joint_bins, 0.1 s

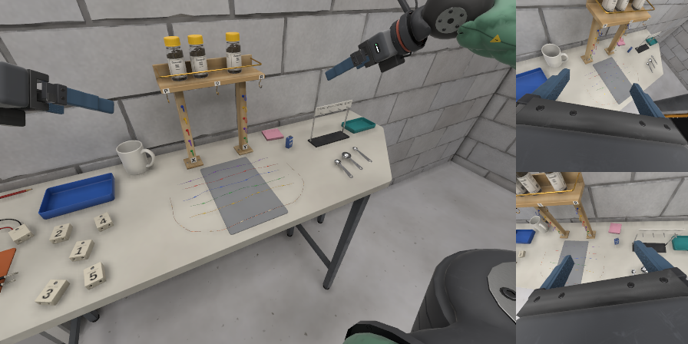R joints 78 106 -51 136 -90 58 25, 540 -505 356, 79 14 -60, 20 -98 4, 110. L joints 76 46 -47 136 -106 74 46, 601 45 349, 52 -64 -56, -71 -69 14, 110. Torso joints 584. Camera 133 -44 505, 68 -37 -63, -48 -88 0

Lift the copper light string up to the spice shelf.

126 123 124 129 118 133 143 236 129 122 120 130 118 140 145 236 128
